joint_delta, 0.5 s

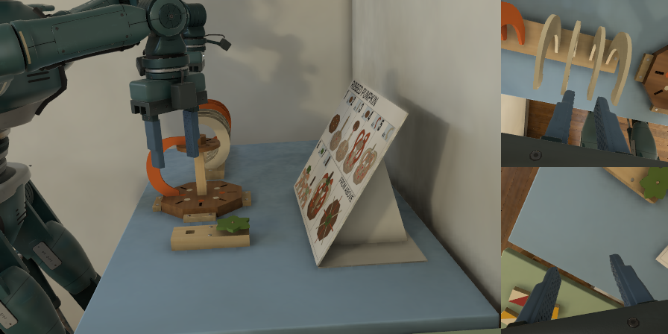R joints 97 70 -89 101 -86 97 -105, 440 -377 228, 0 1 -100, 70 71 0, 58. L joints 123 55 -125 111 -73 78 49, 421 263 211, -2 -1 -100, 0 -100 1, 24. Torso joints 406. Base. Camera 558 -1210 455, 0 96 -29, 100 -1 -6

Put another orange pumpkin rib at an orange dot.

R500500500500499499500500 L457606515369453555297500 B500500500
